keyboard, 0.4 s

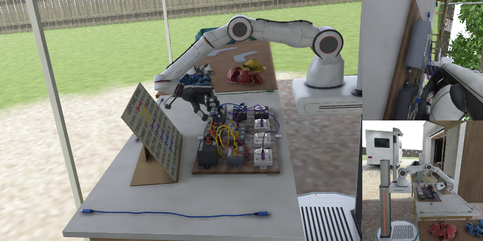R 85 618 1574, 41 55 -73, 87 1 49, 0, tips 24 53 154, 26 79 157, 9 64 89, -14 61 79, -31 60 72. Base. Camera 687, -4 36 93, 99 11 0

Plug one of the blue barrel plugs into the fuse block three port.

> r1 thumb -3 -11 5 index -2 11 5
